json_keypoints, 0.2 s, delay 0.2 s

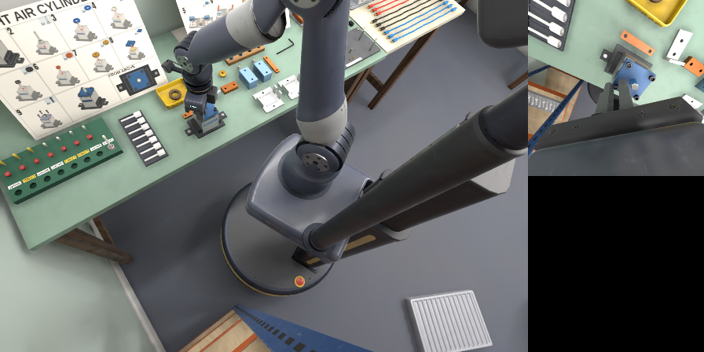R 403 26 898, 0 1 -100, 38 -93 -1, 12. Base. Camera 75 399 1608, 10 -40 -91, -85 -51 13
{"arm": {"points": [403.7, 25.0, 1017.5, 397.2, 41.0, 897.7, 409.4, 11.0, 897.4]}, "base": [0.0, 0.0, 0.000]}

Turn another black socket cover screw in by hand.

{"arm": {"points": [390.5, 27.6, 1016.9, 385.4, 42.3, 896.9, 397.2, 13.0, 896.9]}, "base": [0.1, -0.2, -0.001]}
